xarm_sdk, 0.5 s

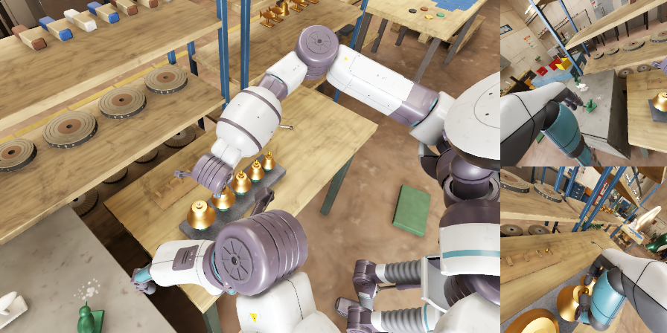R 713 7 159, 0 0 -100, 9 -100 0, 11, tips 24 36 133, 26 80 135, 8 55 93. L 593 399 437, 0 -1 -100, -97 -24 0, 119, tips 21 14 152, 30 -130 154, 6 -130 154. Base. Camera 445 544 992, 20 -61 -77, -94 -34 3
right.set_servo_cartesian([713.5, 6.6, 159.3, -179.8, 0.1, 5.0])
right.set_gripper_position(77)
right.move_thumb(24.4, 36.3, 132.9)
right.move_index(26.4, 80.4, 135.0)
right.move_middle(8.3, 54.6, 92.6)
left.set_servo_cartesian([593.5, 399.3, 436.7, -180.0, -0.5, -75.9])
left.set_gripper_position(850)
left.move_thumb(21.5, 13.7, 151.9)
left.move_index(29.9, -129.6, 153.6)
left.move_middle(5.8, -130.1, 154.5)
base.move(0.0, 0.0, 0.0)

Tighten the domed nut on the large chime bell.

right.set_servo_cartesian([715.2, 5.5, 161.1, -179.5, -0.4, 67.2])
right.set_gripper_position(79)
right.move_thumb(24.6, 35.7, 132.9)
right.move_index(26.4, 80.4, 134.9)
right.move_middle(8.3, 54.1, 92.2)
left.set_servo_cartesian([593.5, 398.6, 437.2, -179.9, -0.5, -75.9])
